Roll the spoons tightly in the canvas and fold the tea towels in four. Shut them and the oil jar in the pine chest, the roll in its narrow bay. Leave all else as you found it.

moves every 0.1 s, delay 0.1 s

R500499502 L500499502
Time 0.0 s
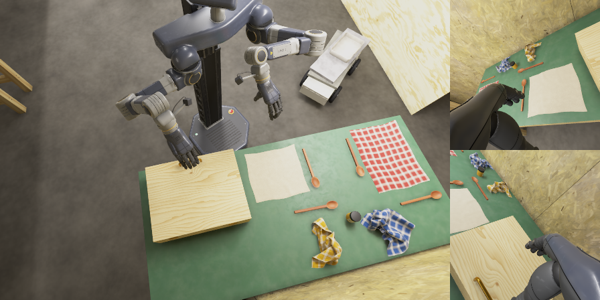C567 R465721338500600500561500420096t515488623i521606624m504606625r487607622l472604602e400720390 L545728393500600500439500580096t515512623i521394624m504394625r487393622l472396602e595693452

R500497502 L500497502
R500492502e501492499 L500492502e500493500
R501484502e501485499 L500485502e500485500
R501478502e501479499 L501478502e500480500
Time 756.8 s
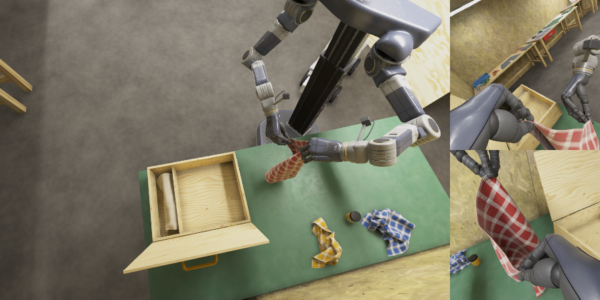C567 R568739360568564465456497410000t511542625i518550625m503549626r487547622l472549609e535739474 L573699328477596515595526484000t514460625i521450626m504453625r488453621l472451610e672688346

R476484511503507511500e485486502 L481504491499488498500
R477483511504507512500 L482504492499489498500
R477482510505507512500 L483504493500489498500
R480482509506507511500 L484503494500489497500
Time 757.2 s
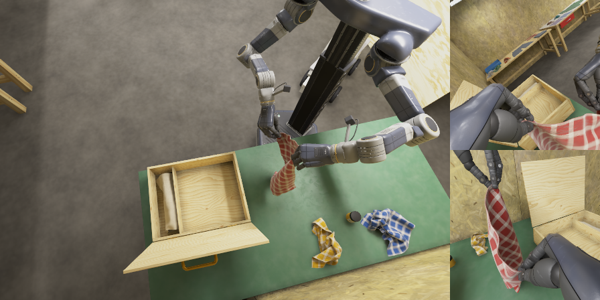C567 R557732364551577462447494415000t511542625i518550625m503549626r487547622l472549609e529733474 L565701324478597511597522500000t514460625i521449626m504453625r488453621l472451610e667685345

R481481507507508510500 L486503494500489497500
R483480507508508510500 L486503494500490498500e489491499
R484479507508507511500 L486504494500490498500e488491499
R483479506508507511500 L486504495500490498500e487490499
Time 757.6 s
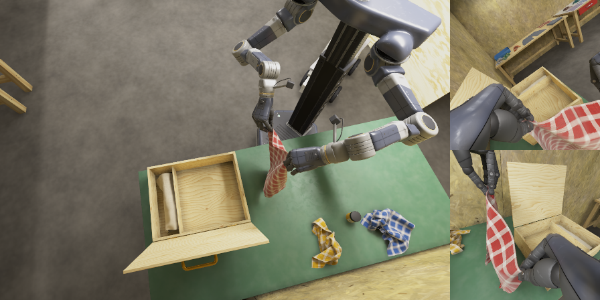C567 R548724367534588466439494421000t511542626i518550625m503549626r487547622l472549609e523722469 L558703320480598508597518516000t515460625i522449626m504453625r488453621l472451610e663681344

R483480506508508510500 L486504495500490498500
R484480506508508510500 L487503495500490497500
R484480506508508510500 L487504495500490497500
R483480506508507511500 L486504495500490498500
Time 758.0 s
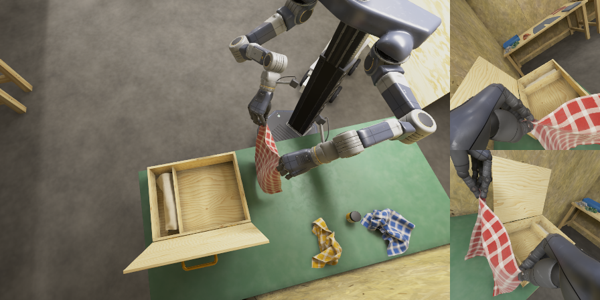C567 R540716369517595474431493428000t512542626i518550625m503549625r487547622l472549609e520710462 L552705317483598506594514530000t515460625i522449626m504453625r488453621l472451610e658678344

R483480506508508511500e496468488 L486504495500490498500
R486482505508507509500 L488503496500491498500
R489486504506505507500 L491502497500493498500
R493491503504503505500 L495501498500496499500
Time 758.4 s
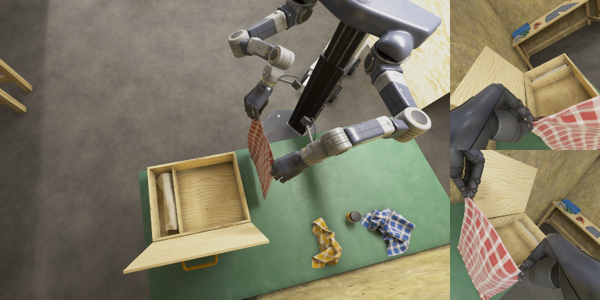C567 R533709371503599483425491434000t512542626i518550625m503549625r487547622l472549609e519700459 L547707315485599505590511541000t515460625i522449626m504453625r488453621l472451610e653675345

R497495503 L498499500500498500500
R499498502500501501500
hold
hold
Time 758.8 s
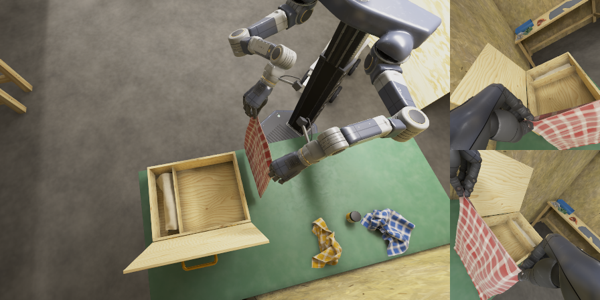C567 R532707371499599485424489436000t512542626i518550625m503549625r487547622l472549609e519697457 L546707314486599505589511544000t515460625i522449626m504453625r488453621l472451610e651675345

hold
hold
hold
hold
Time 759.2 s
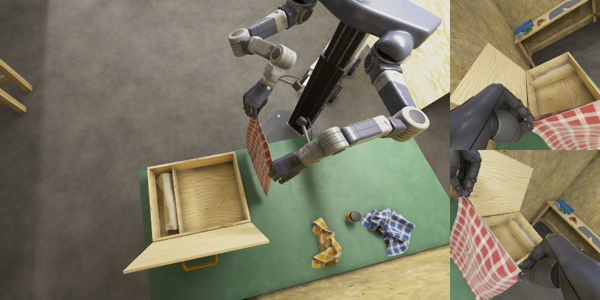C567 R532707371499599485424489436000t512542626i518550625m503549625r487547622l472549609e519697457 L546707314486599505589511544000t515460625i522449626m504453625r488453621l472451610e651675345

hold
hold
hold
hold
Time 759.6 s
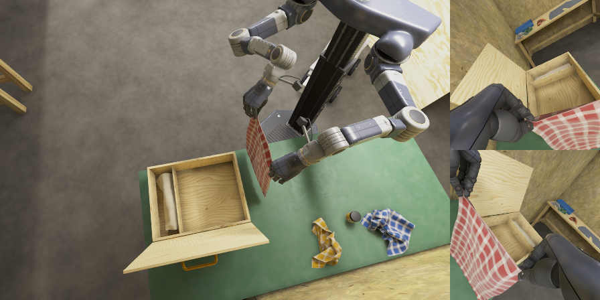C567 R532707371499599485424489436000t512542626i518550625m503549625r487547622l472549609e519697457 L546707314486599505589511544000t515460625i522449626m504453625r488453621l472451610e651675345

hold
hold
hold
hold
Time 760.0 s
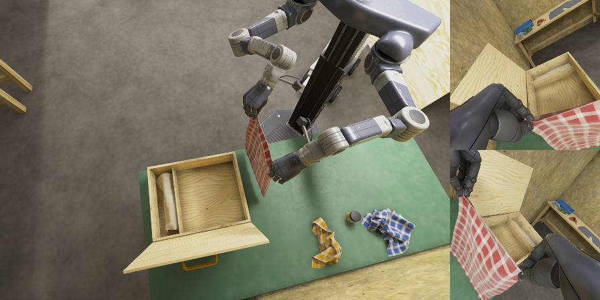C567 R532707371499599485424489436000t512542626i518550625m503549625r487547622l472549609e519697457 L546707314486599505589511544000t515460625i522449626m504453625r488453621l472451610e651675345

hold
hold
hold
hold
